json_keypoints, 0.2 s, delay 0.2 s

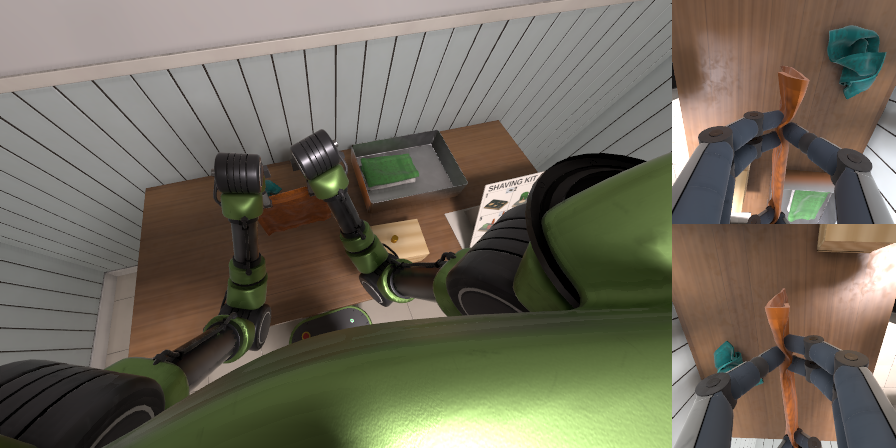R 488 -76 293, 5 0 -100, -100 1 -5, 0, tips 0 -8 142, 12 8 145, -12 8 144. L 489 67 293, 5 0 -100, 100 -1 5, 0, tips 0 7 142, 12 -8 144, -12 -9 144. Base. Camera 90 -16 875, 41 -13 -90, -31 -95 0
{"right": {"points": [482.0, -76.5, 413.1, 498.1, -76.5, 293.8, 478.1, -76.4, 292.8], "thumb": [0.0, -7.8, 142.1], "index": [11.5, 7.9, 144.5], "middle": [-11.5, 8.0, 144.4]}, "left": {"points": [483.0, 67.1, 412.4, 499.1, 67.2, 293.0, 479.1, 67.4, 292.0], "thumb": [0.0, 7.4, 142.1], "index": [11.5, -8.3, 144.5], "middle": [-11.5, -8.8, 144.4]}, "base": [0.0, 0.0, 0.000]}

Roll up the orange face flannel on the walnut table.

{"right": {"points": [483.8, -76.6, 412.4, 499.7, -76.6, 293.0, 479.7, -76.5, 292.0], "thumb": [0.0, 6.0, 135.2], "index": [11.5, -3.6, 139.6], "middle": [-11.5, -2.2, 140.3]}, "left": {"points": [484.8, 67.2, 411.9, 500.9, 67.3, 292.6, 480.9, 67.5, 291.6], "thumb": [0.0, -5.2, 135.9], "index": [11.5, 2.6, 139.5], "middle": [-11.5, 1.7, 140.2]}, "base": [-39.0, 72.5, -0.002]}
